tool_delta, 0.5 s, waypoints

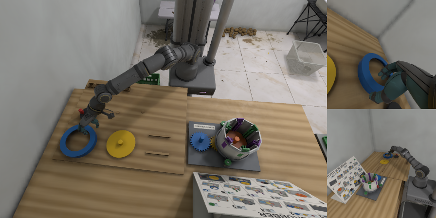R -348 724 333, -9 99 -6, -82 -11 -56, 44, tips 13 11 104, 20 67 106, 6 67 106. Base. Camera 1621, 0 85 53, 100 0 0

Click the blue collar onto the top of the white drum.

R501496530501501500500t500500500i500500500m500500500
